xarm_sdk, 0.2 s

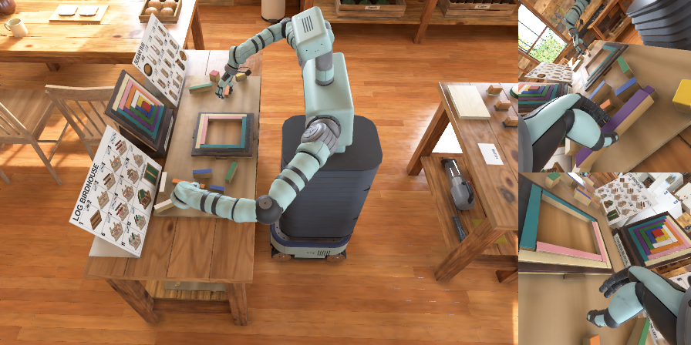R 460 -289 880, -2 -6 -100, 77 64 -5, 34, tips 13 16 105, 18 62 105, 4 62 105. L 521 313 878, 0 0 -100, -6 100 0, 14, tips 13 -26 104, 17 -53 105, 3 -53 105. Base. Camera 256 1052 2048, 2 -60 -80, -100 -3 -1
right.set_servo_cartesian([459.7, -288.9, 879.6, -177.1, 2.0, 129.7])
right.set_gripper_position(357)
right.move_thumb(13.1, 15.9, 104.7)
right.move_index(17.7, 62.5, 105.1)
right.move_middle(3.7, 62.3, 105.2)
left.set_servo_cartesian([520.9, 312.7, 878.2, 179.8, 0.1, -176.5])
left.set_gripper_position(152)
left.move_thumb(13.0, -26.0, 104.3)
left.move_index(17.4, -52.9, 105.3)
left.move_middle(3.5, -53.3, 105.2)
base.move(0.0, 0.0, 0.0)

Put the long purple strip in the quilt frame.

right.set_servo_cartesian([460.5, -331.5, 878.7, -178.9, 1.9, 112.2])
right.move_thumb(13.2, 15.3, 104.7)
right.move_middle(3.7, 61.7, 105.2)
left.set_servo_cartesian([505.5, 265.1, 895.2, 179.9, 0.1, -166.1])
left.set_gripper_position(5)
left.move_thumb(14.9, -43.6, 98.5)
left.move_index(16.9, -40.8, 101.3)
left.move_middle(3.6, -46.9, 102.6)
base.move(0.2, 0.1, 0.0)
